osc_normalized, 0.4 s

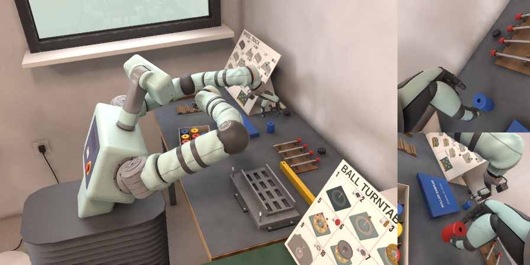R 532 21 898, 8 4 -100, 87 48 9, 17, tips 14 19 104, 13 58 105, 5 38 52. L 747 102 863, -1 0 -100, -97 23 1, 29, tips 13 -11 105, 13 -68 105, 5 -37 62. Base. Camera 111 -1150 1648, 21 82 -53, 96 -29 -6

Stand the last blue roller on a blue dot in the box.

[-0.269, 0.531, -0.001, 0.019, -0.041, 0.120, 0.95, 0.000, 0.000, 0.000, 0.000, 0.000, 0.000, 0.000, 0.000, 0.000, 0.000, 0.002, 0.000, 0.000, 0.000, 0.000, 0.28, 0.000, 0.000, 0.000, 0.000, 0.000, 0.000, 0.000, 0.000, 0.000, 0.000, 0.000, 0.000]
